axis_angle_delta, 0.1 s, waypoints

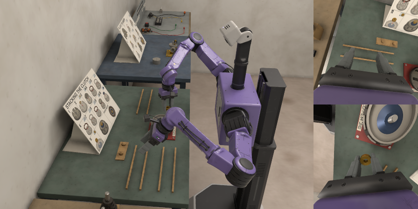R 397 -94 89, 0 0 -100, 88 47 0, 31. L 481 337 155, 64 -1 -77, 0 -100 0, 64. Base. Camera 332 1481 1065, 7 -85 -52, -100 -8 1

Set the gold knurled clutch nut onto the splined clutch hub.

right position: 1.3 5.8 3.4; rotation: 0.00 0.00 1.00 43.4; gripper: 2.0
left position: 0.0 0.0 0.0
base: 0.1 0.0 0.0
